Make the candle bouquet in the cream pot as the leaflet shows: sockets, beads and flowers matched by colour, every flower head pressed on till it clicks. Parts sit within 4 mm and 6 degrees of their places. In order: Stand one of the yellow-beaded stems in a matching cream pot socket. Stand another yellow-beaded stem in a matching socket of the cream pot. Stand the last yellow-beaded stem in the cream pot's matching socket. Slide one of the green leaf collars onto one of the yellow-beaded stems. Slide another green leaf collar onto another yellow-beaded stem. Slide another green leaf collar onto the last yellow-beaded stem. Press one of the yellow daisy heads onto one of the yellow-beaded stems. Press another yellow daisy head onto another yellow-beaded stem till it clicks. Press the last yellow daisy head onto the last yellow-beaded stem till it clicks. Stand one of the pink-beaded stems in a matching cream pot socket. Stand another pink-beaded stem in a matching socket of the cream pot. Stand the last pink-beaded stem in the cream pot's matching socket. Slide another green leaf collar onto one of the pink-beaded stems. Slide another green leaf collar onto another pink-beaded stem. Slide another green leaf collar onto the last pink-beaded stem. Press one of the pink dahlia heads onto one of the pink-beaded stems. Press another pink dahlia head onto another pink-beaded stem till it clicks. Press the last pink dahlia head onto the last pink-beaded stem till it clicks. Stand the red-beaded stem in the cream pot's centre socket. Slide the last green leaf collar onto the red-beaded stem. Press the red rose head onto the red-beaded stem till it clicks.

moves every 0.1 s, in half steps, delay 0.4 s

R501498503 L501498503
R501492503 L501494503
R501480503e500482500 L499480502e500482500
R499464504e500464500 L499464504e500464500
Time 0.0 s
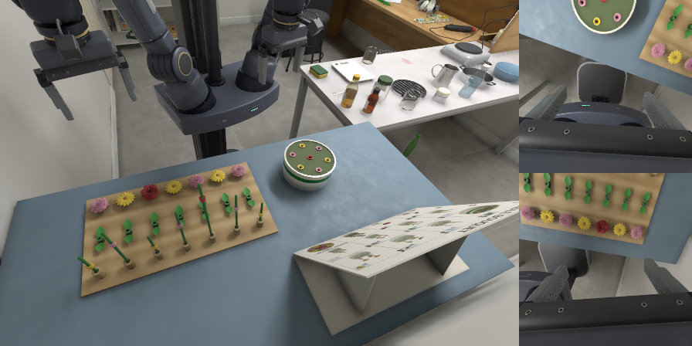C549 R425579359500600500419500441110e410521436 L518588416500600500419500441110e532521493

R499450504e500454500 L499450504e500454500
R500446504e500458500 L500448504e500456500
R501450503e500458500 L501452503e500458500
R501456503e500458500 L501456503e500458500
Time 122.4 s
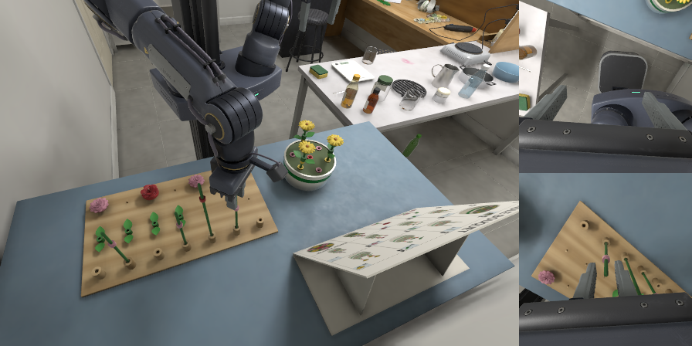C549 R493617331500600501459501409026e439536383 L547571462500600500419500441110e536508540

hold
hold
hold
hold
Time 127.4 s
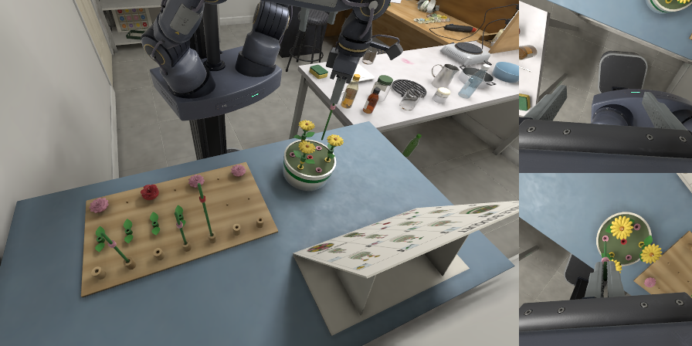C549 R555594396500600501459501409005e477529406 L547571462500600500419500441110e536508540

R497536501
R497534501
R497526501
R497514501
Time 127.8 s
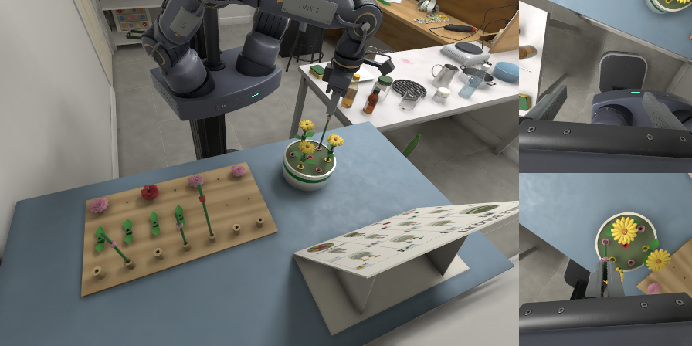C549 R555602396500600501459501409005e478530404 L547571462500600500419500441110e536508540

hold
hold
R498500499498500499521
hold
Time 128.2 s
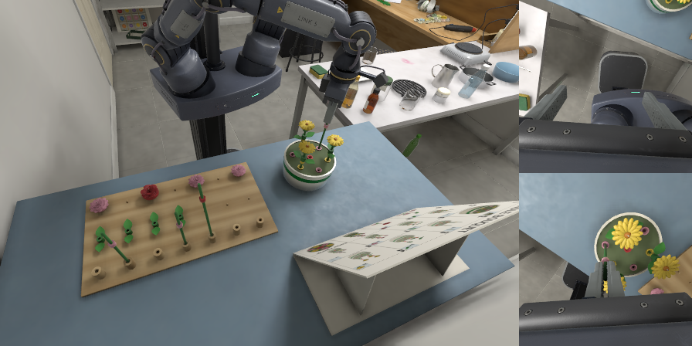C549 R555609396500600501459501409005e478532403 L547571462500600500419500441110e536508540

hold
R498500499500500500500
hold
hold
R497490501
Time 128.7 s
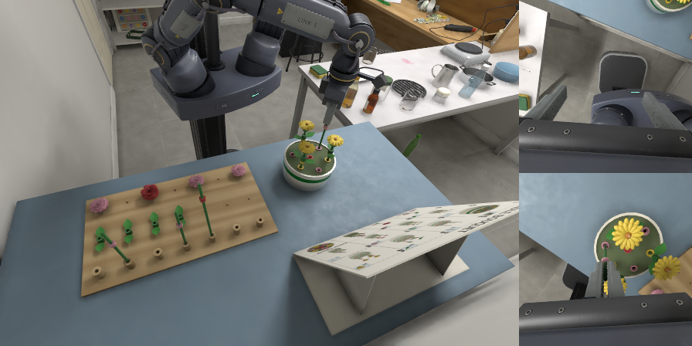C549 R554609397500600500459500409005e478532403 L547571462500600500419500441110e536508540

R497476501
R497460501
R497448501
R491438496e488488502
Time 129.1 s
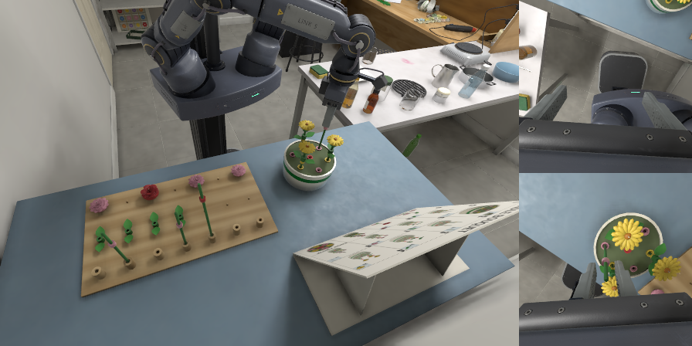C549 R555610396500600500459500409026e479532403 L547571462500600500419500441110e536508540

R479426488
R457440472
R435464457
R417488444
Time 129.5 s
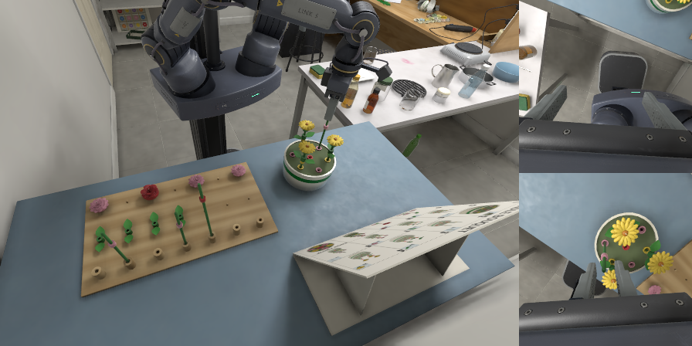C549 R554603396500600500459500409026e478530404 L547571462500600500419500441110e536508540

R408504438
R406512438
R406512438
R406512438
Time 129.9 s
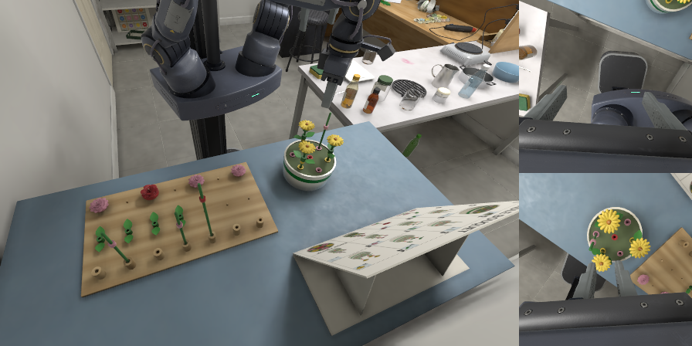C549 R547591391500600500459500409026e469525403 L547571462500600500419500441110e536508540

R406512438
R407512440e438498489
R408512438
R408512438
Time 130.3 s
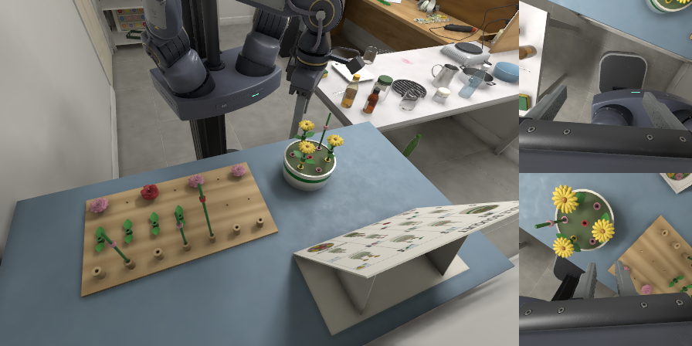C549 R528593377500600500459500409026e453521399 L547571462500600500419500441110e536508540

R409512441
R410512439
R410512439
R408514438
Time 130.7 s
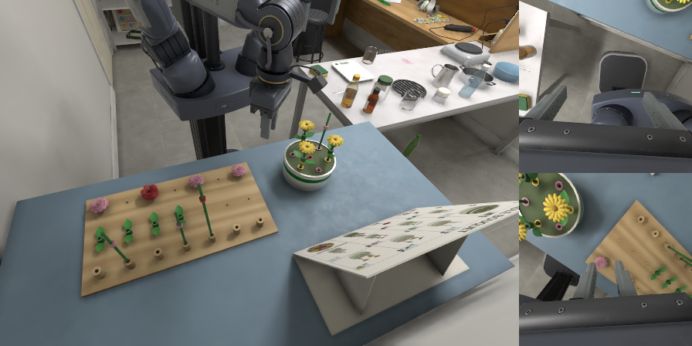C549 R508596363500600500459500409026e439520397 L547571462500600500419500441110e536508540

R406512438
R412512435
R418516429
R434518422
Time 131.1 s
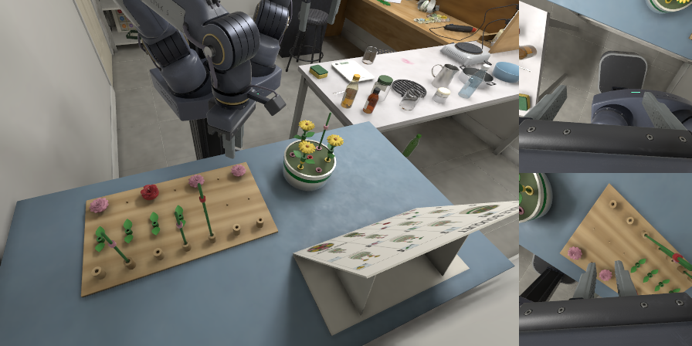C549 R489598350500600500459501409026e430519397 L547571462500600500419500441110e536508540

R447520417
R465518426
R482512448
R491504473
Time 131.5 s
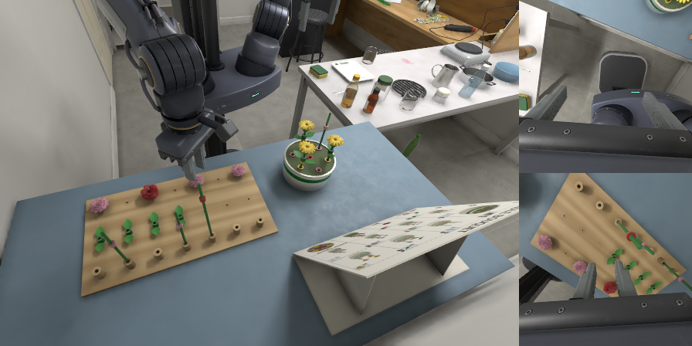C549 R470602335500600500459501409026e424522395 L547571462500600500419500441110e536508540

R497500490
hold
hold
hold
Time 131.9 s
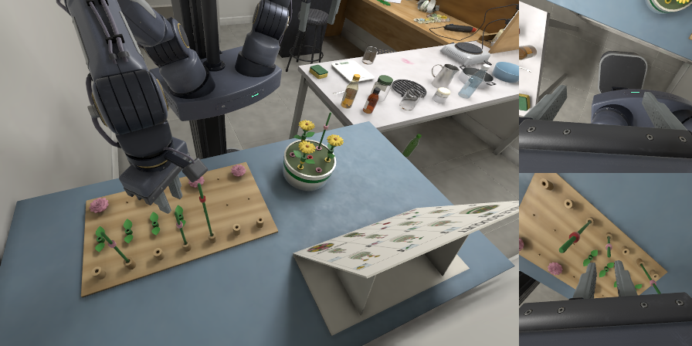C549 R462606320500600501459501409026e425531387 L547571462500600500419500441110e536508540

hold
hold
R502498505
hold
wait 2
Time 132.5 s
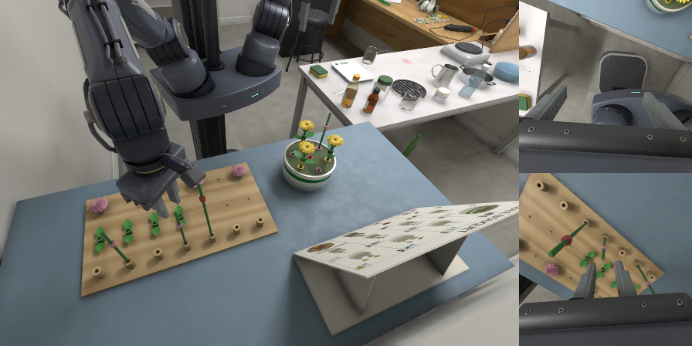C549 R462606318500600500459500409026e425532386 L547571462500600500419500441110e536508540

R504510501
R508526501e498514488
R506542500
R502550501
